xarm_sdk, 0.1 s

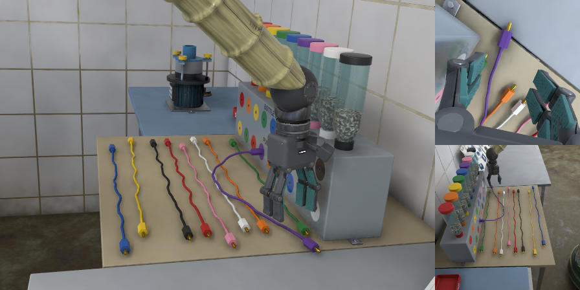R 548 -873 77, 3 -6 -100, -96 27 -5, 70. Base. Camera -253 -1354 503, 73 61 -32, 66 -75 5
arm.set_servo_cartesian([548.0, -873.2, 77.2, -177.2, -2.7, -105.9])
arm.set_gripper_position(530)
base.move(0.0, 0.0, 0.0)

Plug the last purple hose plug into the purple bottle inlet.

arm.set_servo_cartesian([538.9, -890.8, 60.5, -177.3, -2.5, -108.9])
base.move(-0.1, 0.0, 0.0)
